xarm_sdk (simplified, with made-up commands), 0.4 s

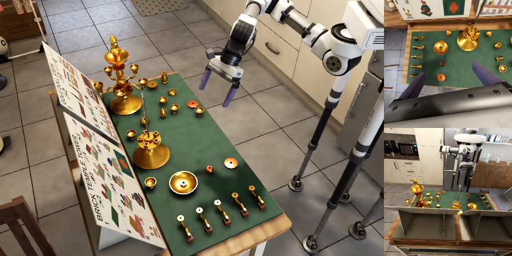R 718 172 323, 38 32 -87, 64 -77 0, 110. Base. Camera 781 1065 1058, 1 -71 -71, -100 0 -1
arm.set_servo_cartesian([717.9, 171.8, 322.9, 180.0, -29.8, 39.5])
arm.set_gripper_position(850)
base.move(0.0, 0.0, 0.0)

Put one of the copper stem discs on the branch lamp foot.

arm.set_servo_cartesian([718.1, 172.1, 322.8, 180.0, -29.8, 39.5])
base.move(-18.0, 44.2, -0.1)
